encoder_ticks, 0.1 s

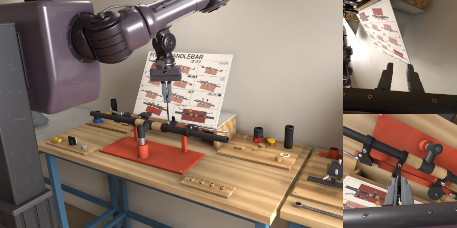R joints 114 31 -114 109 -72 14 137, 467 -115 213, 0 0 -100, -48 88 0, 4. L joints 78 92 -116 104 25 42 74, 516 310 251, 61 -79 -8, 79 61 0, 25. Torso joints 808. Base. Camera -479 -784 545, 78 54 -32, 55 -83 -5
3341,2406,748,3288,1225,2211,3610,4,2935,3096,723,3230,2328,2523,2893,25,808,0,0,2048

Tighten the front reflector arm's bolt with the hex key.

3348,2404,746,3290,1226,2216,3545,0,2935,3096,723,3230,2328,2523,2893,25,808,0,0,2048
